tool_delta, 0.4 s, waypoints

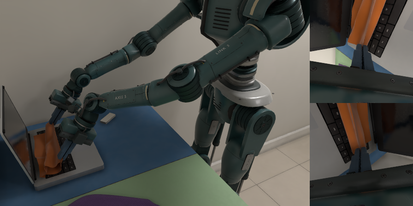R -402 572 861, -56 78 -28, -70 -63 -35, 2. L -303 572 658, -56 78 -28, 70 63 34, 2. Base. Camera 1426, 0 49 87, 100 0 0

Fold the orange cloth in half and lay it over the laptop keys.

R500455501520500500498 L500545501481500500498 B500500500
